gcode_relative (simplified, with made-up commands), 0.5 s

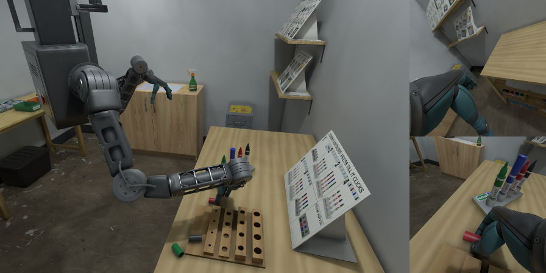R 341 -509 18, -35 14 -92, 78 59 -21, 8, tips 15 31 124, 16 64 125, 7 44 67, -10 41 59. L 454 70 270, 0 0 -100, -100 0 0, 96, tips 15 12 123, 21 -106 124, 4 -106 125, -13 -107 122. Camera -189 -1026 669, 59 67 -44, 76 -65 2

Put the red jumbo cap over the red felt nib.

T1 G91 G1 X4.4 Y1.5 Z84.7 A-8.2 B-7.9 C-4.9 S0.0
T1 M100 (thumb) -0.4 0.8 -1.1
T1 M100 (middle) 0.0 1.0 -0.4
T1 M100 (ring) 0.0 1.3 -1.2
